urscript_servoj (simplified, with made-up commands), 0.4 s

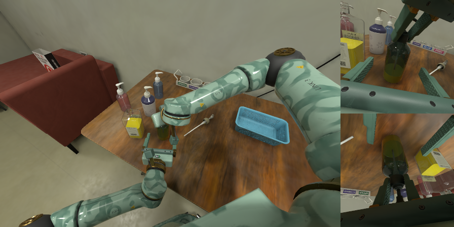R joints 101 35 -110 124 -164 87 70, 501 -112 136, 58 7 -81, -11 99 0, 30. L joints 43 13 -92 102 -28 -79 -70, 451 -89 79, 90 -41 -13, -42 -91 -2, 104. Torso joints 272. Base. Head -20 48. Camera 168 -27 555, 63 -23 -74, -34 -94 0
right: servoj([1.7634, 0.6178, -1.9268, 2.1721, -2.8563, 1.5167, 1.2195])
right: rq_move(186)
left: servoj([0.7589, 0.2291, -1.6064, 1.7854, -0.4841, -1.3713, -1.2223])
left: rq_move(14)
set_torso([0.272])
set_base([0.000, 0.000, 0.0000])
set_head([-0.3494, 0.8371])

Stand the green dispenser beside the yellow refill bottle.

right: servoj([1.7605, 0.6215, -1.9268, 2.1735, -2.8586, 1.5162, 1.2185])
right: rq_move(93)
left: servoj([0.7582, 0.2287, -1.6071, 1.7840, -0.4851, -1.3708, -1.2213])
set_base([0.000, 0.000, -0.0001])
set_head([-0.3468, 0.8367])
